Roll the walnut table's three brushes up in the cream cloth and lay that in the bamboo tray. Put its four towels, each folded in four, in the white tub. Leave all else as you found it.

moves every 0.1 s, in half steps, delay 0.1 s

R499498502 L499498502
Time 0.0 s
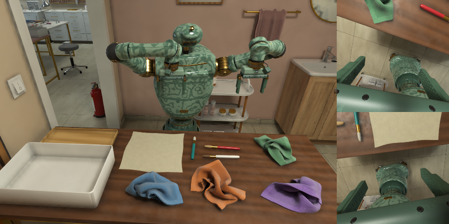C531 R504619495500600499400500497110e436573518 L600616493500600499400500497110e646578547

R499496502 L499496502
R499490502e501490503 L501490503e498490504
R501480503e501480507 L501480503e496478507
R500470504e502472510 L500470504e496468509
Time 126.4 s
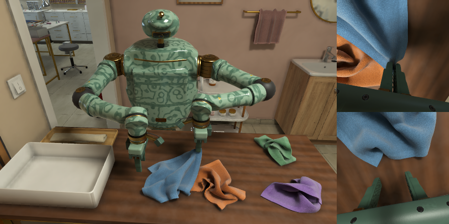C531 R473654408500600501487501401049e414602450 L532654430500600499501501600004e600595457

L505518536500476500500
L505518536500476500500
L506516534500478500500
L504510520500486500500
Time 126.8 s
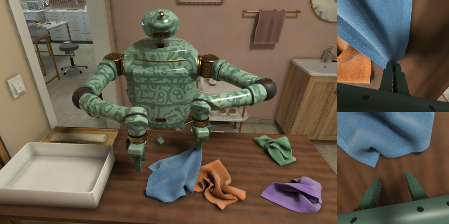C531 R473654408500600501487501401049e414602450 L533658438500600500483500599004e602596459

L501504507
hold
hold
R508502506500484500500
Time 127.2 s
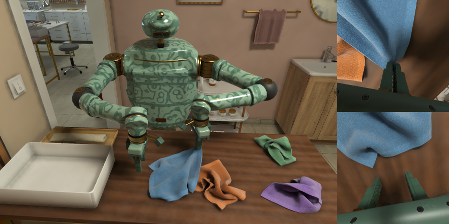C531 R473654408500600501487501401049e414602450 L533659439500600500479500598004e602596459

R515504514498470499497
R518506518498464499500
R518504518500466500500
R519504516500466500500
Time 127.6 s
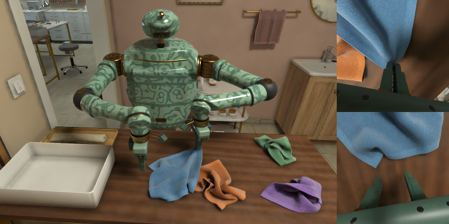C531 R476655410500600500508500400046e415604450 L533659439500600500479500598004e602596459

R519506516500464500496
R516506517500464500500
R518506518500466500500
R518506518500466500500
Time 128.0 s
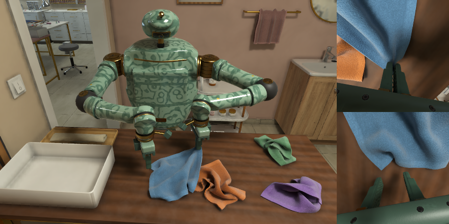C531 R480656414500600500534500406042e417606450 L533659439500600500479500598004e602596459

R518506518500464500497
R516506517500464500500
R516504517498466499500
R519504516498466499500
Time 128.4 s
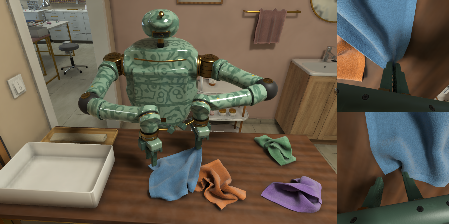C531 R483658417500600500557500418039e419609450 L533659439500600500479500598004e602596459

R517506515500466500500
R511504510500480500500
R503500504500494500500
hold
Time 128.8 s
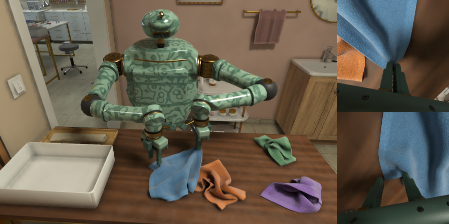C531 R486659420500600500572500430039e421610450 L533659439500600500479500598004e602596459

hold
R501512503500500500497
R500526504
R500532504
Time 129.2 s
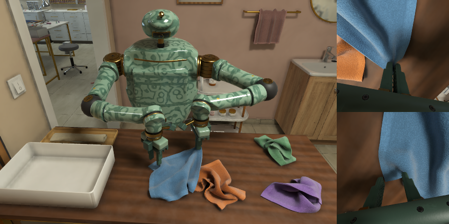C531 R486662420500600500572500430036e421612451 L533659439500600500479500598004e602596459

R502530505
R502528505
R501528503
R500516500
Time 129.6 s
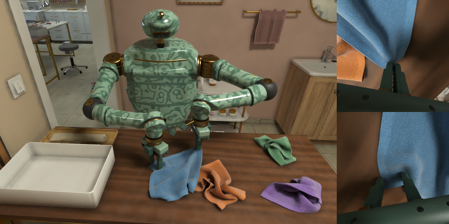C531 R486668421500600500572500430036e421616452 L533659439500600500479500598004e602596459

R499506502
R499506502500500500497
hold
R499504502
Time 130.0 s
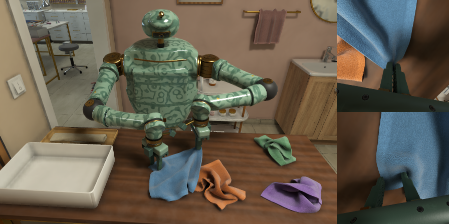C531 R486668421500600499572499430033e421617452 L533659439500600500479500598004e602596459

hold
hold
R499502502502500501496
R500502500
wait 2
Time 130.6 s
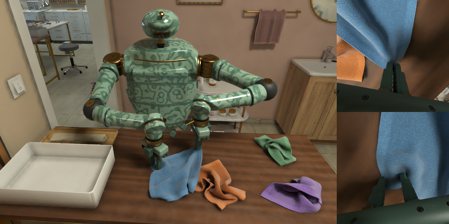C531 R486668421500600500572500430029e421617452 L533659439500600500479500598004e602596459

R500502500500500500494
hold
hold
R500502500500500500494
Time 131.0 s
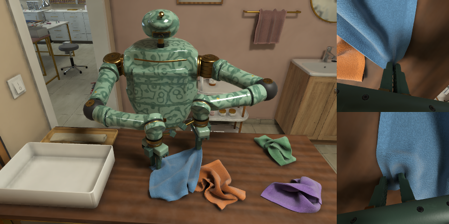C531 R486668421500600500572500430023e421617452 L533659439500600500479500598004e602596459

hold
R502502501500500500494
hold
hold
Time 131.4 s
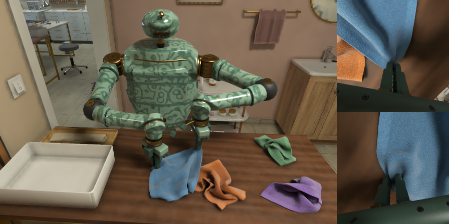C531 R487668420500600500572500430011e421617452 L533659439500600500479500598004e602596459

R502502501503500499496
hold
R501502498500500500500
hold
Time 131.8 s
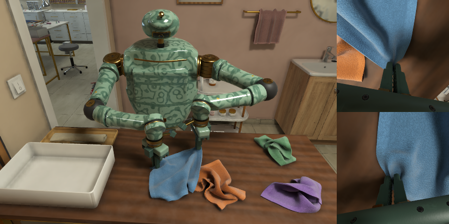C531 R487668420500600500572500430006e422617452 L533659439500600500479500598004e602596459

R500502500500502500497
R500502500
R500502500500500500500
hold
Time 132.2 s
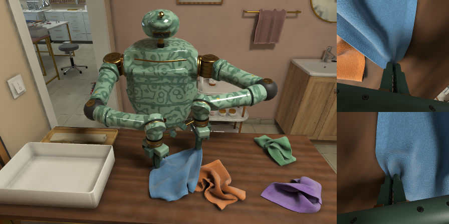C531 R487668420500600500572500430004e422617452 L533659439500600500479500598004e602596459

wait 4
R497480505500508500500 L496486498
R494460508500518500500 L493474496
R490448511500522500500e486468493 L491470496
R488446512500522500500 L491468496
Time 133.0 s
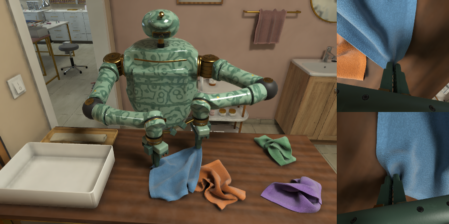C531 R486663421500600500566500424004e420612451 L532655439500600500479500598004e601594458

R483442512498522499500 L486460493498504499500
R475442514497524501500 L481454493496508500500
R470440516496526500500 L479450494496508500500
R471440517496528500500 L477448493494508499500
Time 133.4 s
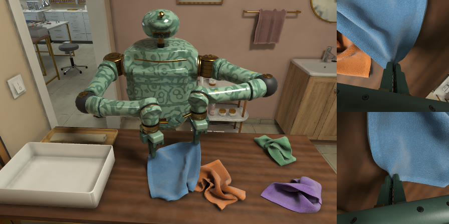C531 R482651424500600498552498414004e413602450 L529647437500600498483502599004e598588456

R471442517496526500500 L478448491494508499500
R471442517496526500500 L478448491493510501500
R470440516496526498500 L478448491495510502500
R470440516496526498500 L479448492494510499500
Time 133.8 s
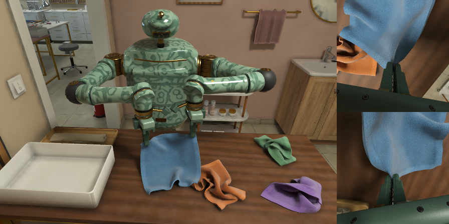C531 R476638427500600493534494406004e405591452 L524636435500600494490506599004e594581454

R471442517496526500500 L479448492494508499500
R471442517496526500500e475452514 L478448491493508501500
R474438512494522499500 L479444492493508501500
R476436508492518498500 L481440493491508500500
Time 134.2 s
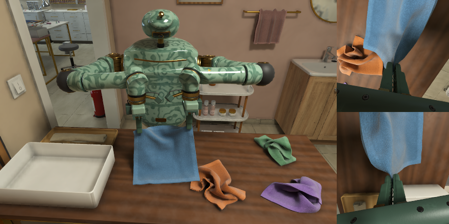C531 R469626430500599490516490402004e399580455 L520624433499599489496511599004e590574453

R479436507489514499500 L483438494489506499500
R479436507489514499500 L483438494489506499500
R479436507492514498500 L481438493491506500500
R479434505492514498500 L481440493491506500500
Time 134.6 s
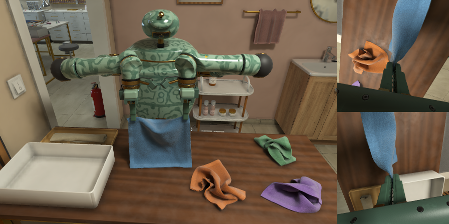C531 R464612432500598482505482402004e395569460 L516611432499598483501517598004e586565454

R479434505491514500500 L483440494489506499500
R479440505491514500500 L484442496489506499500
R487462505494508499500 L490462497
hold
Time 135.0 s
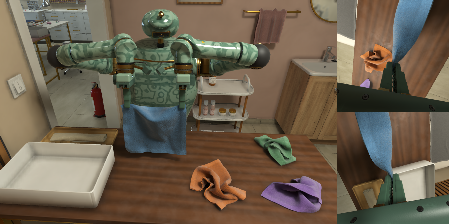C531 R460599433499597476495476403004e392561465 L512599430499597476505524597004e583558455

hold
R502500501500502500500 L500500500
hold
hold
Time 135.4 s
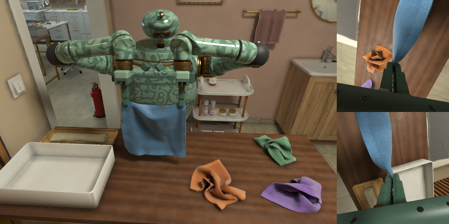C531 R460599433499597476494476403004e392561465 L512599430499597476505524597004e583558455

hold
hold
hold
hold
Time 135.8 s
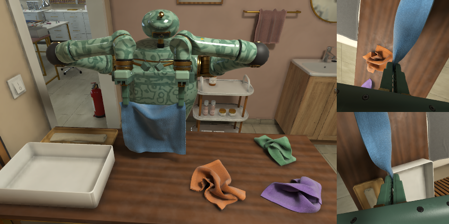C531 R460599433499597476494476403004e392561465 L512599430499597476505524597004e583558455

hold
hold
hold
hold
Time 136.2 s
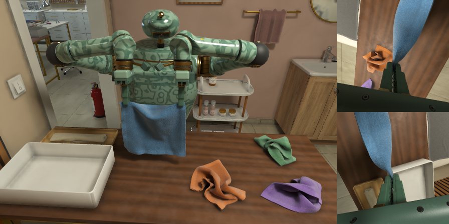C531 R460599433499597476494476403004e392561465 L512599430499597476505524597004e583558455

hold
hold
hold
hold
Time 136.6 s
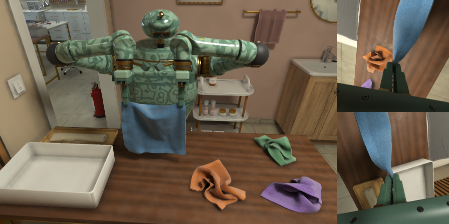C531 R460599433499597476494476403004e392561465 L512598430499597476505524597004e583558455

hold
hold
hold
hold
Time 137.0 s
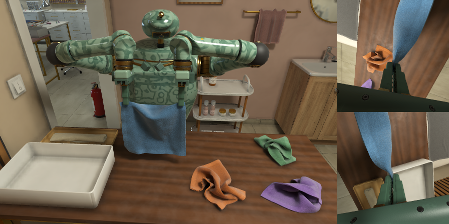C531 R460599433499597476494476403004e392561465 L512598430499597476505524597004e583558455

hold
hold
hold
hold
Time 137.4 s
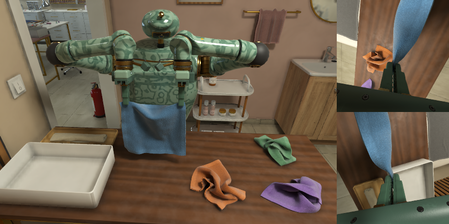C531 R460599433499597476494476403004e392561465 L512598430499597476505524597004e583558455

hold
hold
hold
hold
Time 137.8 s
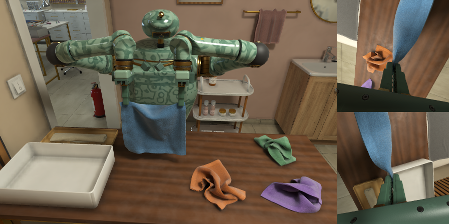C531 R460599433499597476494476403004e392561465 L512598430499597476505524597004e583558455

hold
hold
hold
R496514527504500500500 L506514528504500500500
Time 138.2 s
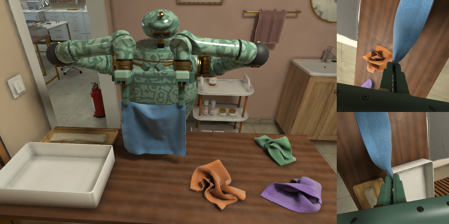C531 R460599433499597476494476403004e392561465 L512598430499597476505524597004e583558455

R493530555512500499500 L512530553512500499500
R497538570514500498500e482514505 L511538568514502498500e515514501
R501538570514502498500e488516501 L507538571514502498500
R504534560516502499500 L506536561514500498500
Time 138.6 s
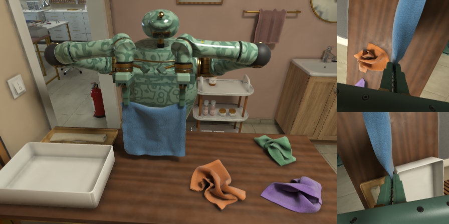C531 R459604442499598482495482402004e389562466 L513604439499598482506518598004e585560456

R505528549516500499500 L503530548514500498500
R504522529512500499500 L501522530512500499500
R501518512507500499500 L501518512
R501512503 L501510503504500500500
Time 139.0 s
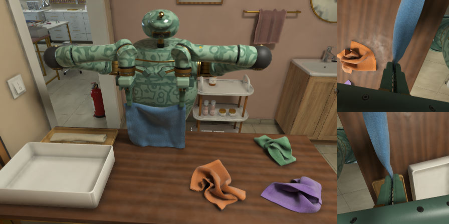C531 R460611452500600492494492401004e388565465 L514611449500600491506509599004e586561455

L500504500
hold
R499498502
hold
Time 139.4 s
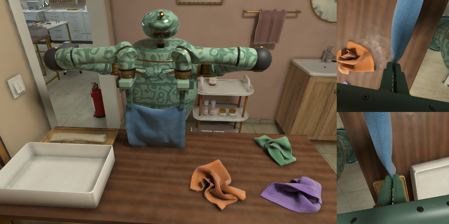C531 R460612452500600493494493400004e388566465 L514612449500600493505507600004e586563455

L500498500
hold
hold
hold
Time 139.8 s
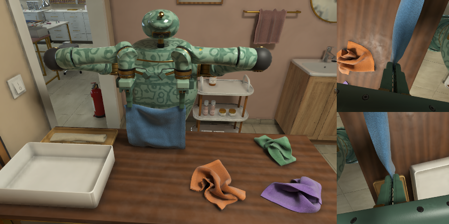C531 R460612452500600493494493400004e388566465 L514612449500600493505507600004e586563455

hold
hold
R499500497502500501500 L500502500
R498510486504500500500 L500510487504500500500
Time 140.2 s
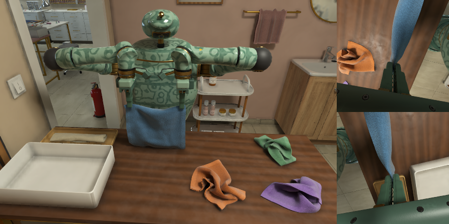C531 R460612452500600493494493400004e388566465 L514612449500600493505507600004e586563455

R498522472507500499500 L498522472509500500500
R497532461510500498500 L497530461510500498500
R497534456509500500500 L497534456509500500500
R496538454 L496538454
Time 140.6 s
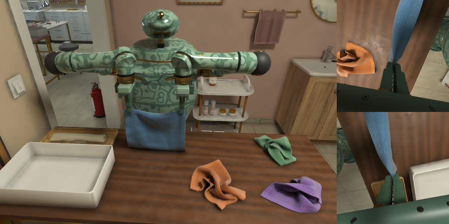C531 R459617445500600499494499400004e389572462 L514617443501600499505501600004e585569452

R498542450502502501500 L496542449502500501500
R497546447504502500500 L495544446503500499500
R495548446505500498500 L495548446507500499500
R495548446508500497500 L497550447509500500500
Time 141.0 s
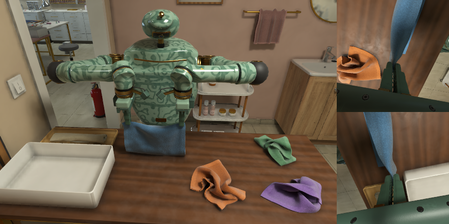C531 R459627434500600503494503400004e392580459 L513626431500600502505498600004e582577448

R494548448508500497500 L497550447507500499500
R496550449507500499500 L497548447507500499500
R496548449509500500500 L496546449509500500500
R496546449509500500500 L495546451509500500500
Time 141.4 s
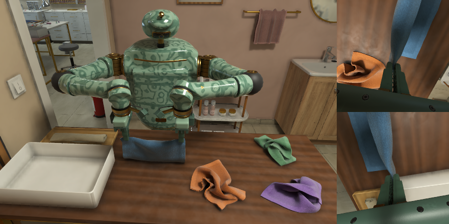C531 R458638423501600510494510401004e397589455 L512637420501600510505490599004e577586445

R497542456507500499500 L497542456507500499500
R499524475 L497524474
hold
hold
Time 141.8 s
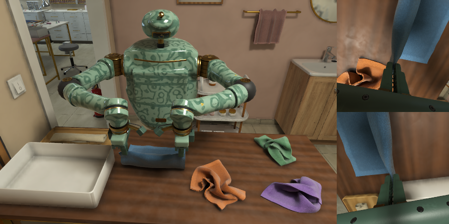C531 R457645415501599514494514401004e401593453 L512645412501599514506486599004e573590443

R501498503
hold
L500500500502500501500
hold
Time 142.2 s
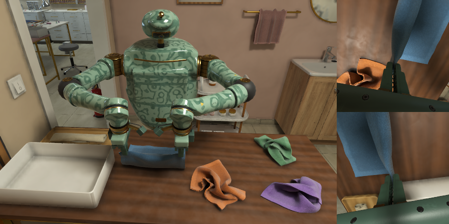C531 R457645415501599514494514401004e401593453 L512644412501599514506486599004e573590443

R501498507 L501498507
R503500530 L504500529498500499500
R507502555497500501500e473506514 L507502550496500500500
R507506571496500500500 L508506564496500500500e537508511
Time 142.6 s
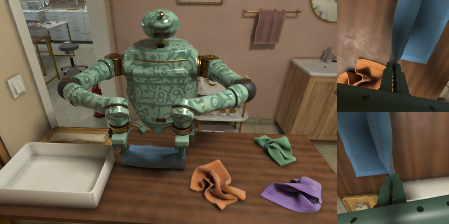C531 R458645419501599513494513401004e397593455 L512645416501599513506487599004e577590445

R506512574496500500500 L506514570497500501500
R505526572497500501500 L505526567498500499500
R505536567497500501500 L506536561498500499500
R506546561 L506546556497500501500
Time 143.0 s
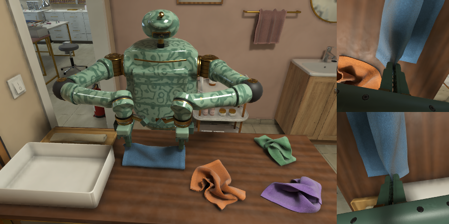C531 R459649434500600509494509401004e391596458 L513649430501600509506491599004e583593447

R505552554497500501500 L505552549497500501500
R504552542496500500500 L503552539496500500500
R500546531 L501548530496500500500
R501536521498500499500 L501536521
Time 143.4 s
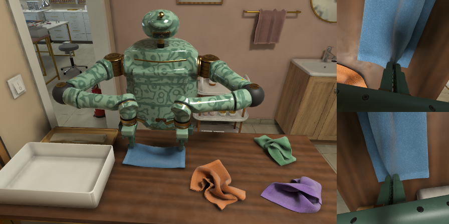C531 R459660445500600506494506400004e389603460 L514660439501600506506494600004e585600448

R501524512 L501524512
R502512505 L500512504
hold
hold
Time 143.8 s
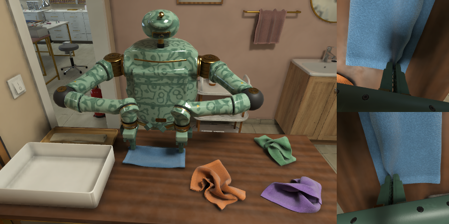C531 R460665447501600506494506400004e389606461 L514665441501600506506494600004e585602449

R500498500500500500518 L500498500500500500518
R499498502497500501500 L501498503497500501500
R500498504493500501529 L500496504493500501523
R500496504493500501500 L502496505493500501500
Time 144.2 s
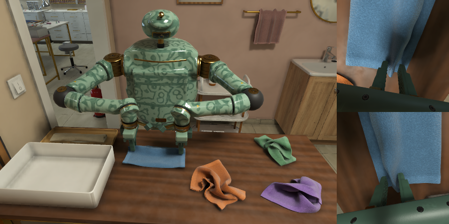C531 R459665447500600504494504400036e389605461 L514664441500600504506496600036e586602449

R500492504493500501500 L502494505493500501500
R498476504 L503476504
R496458503 L504456502
R495446502 L504446500
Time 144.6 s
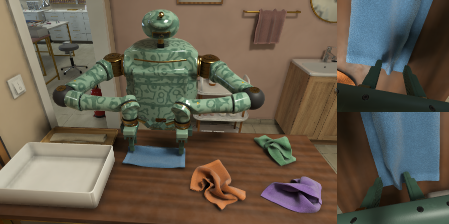C531 R459661447500600500495500400044e388602461 L514661442500600500506500600044e587599449

R492444498 L508444497
R479434492 L523434489
R466424483e473456518 L540424477
R459418480 L548418470
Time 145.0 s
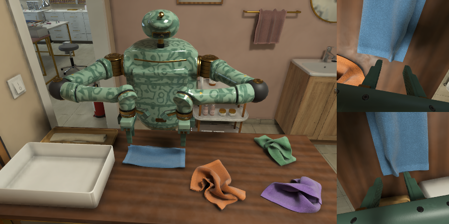C531 R456648446500600500495500400044e384592463 L518648440500600500506500600044e591589451

R461424481 L546424474
R477454488 L529454486
R493484496 L510484494
L501498498
